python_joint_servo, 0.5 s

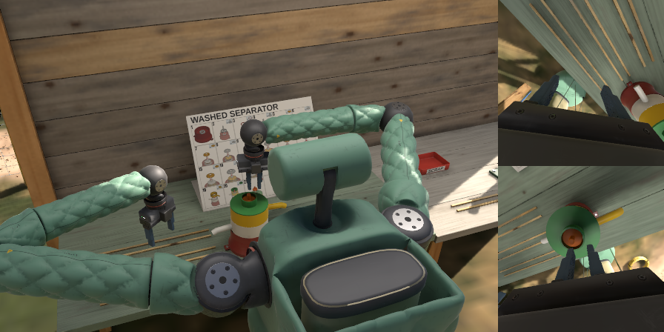R joints 99 34 -89 123 -82 91 -82, 595 -16 273, 1 0 -100, -17 -99 0, 24. L joints 125 74 -122 140 97 -84 100, 501 329 230, 1 -1 -100, 61 -79 1, 79. Torso joints 628. Base. Camera -657 407 1199, 80 -26 -54, -32 -95 -2
right.servo_j([1.723, 0.601, -1.550, 2.139, -1.424, 1.589, -1.429])
right.gripper.move(0.024)
left.servo_j([2.190, 1.286, -2.130, 2.437, 1.698, -1.461, 1.752])
left.gripper.move(0.079)
torso.move(0.628)
base.move(0.000, 0.000, 0.000)

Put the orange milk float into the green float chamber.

right.servo_j([1.749, 0.793, -1.518, 2.321, -1.375, 1.614, -1.436])
right.gripper.move(0.084)
left.servo_j([2.188, 1.288, -2.132, 2.435, 1.696, -1.459, 1.749])
torso.move(0.629)
